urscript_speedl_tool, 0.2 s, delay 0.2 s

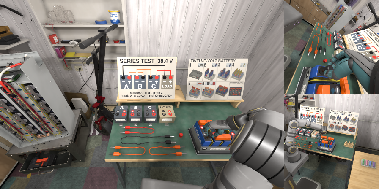R 346 536 315, 0 100 0, -87 0 50, 14, tips 13 25 104, 18 51 105, 4 52 105. Base. Camera 689, 0 65 76, 100 0 0

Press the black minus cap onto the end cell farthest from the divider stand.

speedl(in_tool([0.009, 0.004, 0.016, -0.19, 0.01, 0.00]), a=5)
rq_move(255)
set_thumb([0.000, 0.000, 0.000])
set_index([0.000, 0.000, 0.000])
set_middle([0.000, 0.000, 0.000])
set_base([0.000, 0.000, 0.00])
